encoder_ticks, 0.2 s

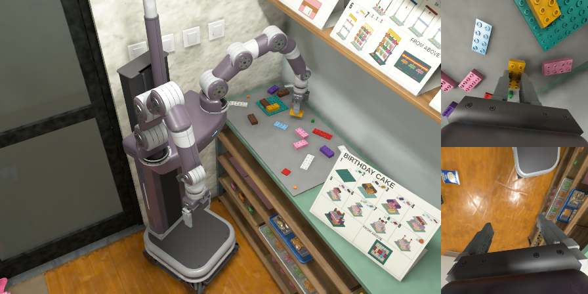R joints 14 12 26 124 0 18 -14, 326 -254 965, 0 0 -100, 0 100 0, 94. L joints 61 47 15 86 0 30 -45, 276 579 889, 0 1 -100, -28 96 1, 25. Torso joints 755. Base. Camera 976 -924 2231, -44 56 -70, 79 61 -2
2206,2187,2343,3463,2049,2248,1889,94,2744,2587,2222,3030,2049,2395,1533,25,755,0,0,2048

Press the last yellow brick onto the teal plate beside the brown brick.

2206,2187,2343,3462,2049,2248,1890,94,2817,2552,2231,3061,2046,2391,1615,15,755,0,0,2048
